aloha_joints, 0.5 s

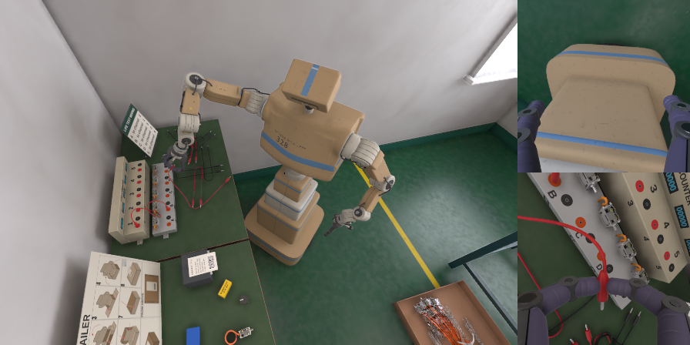R joints 127 46 -128 100 -76 -8 -149, 478 -458 957, 35 -34 -87, 22 -88 43, 4, tips 0 -11 129, 0 9 130. L joints -32 28 -7 84 -44 -37 -122, 26 314 502, -13 -23 -96, 99 7 -15, 126, tips 0 75 146, 0 -74 147. Torso joints 447. Base. Camera 838 290 1890, -51 -33 -80, -57 82 2
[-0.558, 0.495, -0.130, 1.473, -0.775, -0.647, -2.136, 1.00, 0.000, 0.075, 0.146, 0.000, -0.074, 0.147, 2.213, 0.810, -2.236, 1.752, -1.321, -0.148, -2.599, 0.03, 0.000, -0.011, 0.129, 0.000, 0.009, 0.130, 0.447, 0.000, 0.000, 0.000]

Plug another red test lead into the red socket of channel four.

[-0.557, 0.495, -0.130, 1.473, -0.774, -0.646, -2.137, 1.00, 0.000, 0.075, 0.146, 0.000, -0.074, 0.147, 2.170, 0.845, -2.257, 1.727, -1.239, -0.458, -2.386, 0.00, 0.000, 0.002, 0.120, 0.000, -0.013, 0.114, 0.447, 0.000, 0.000, 0.000]
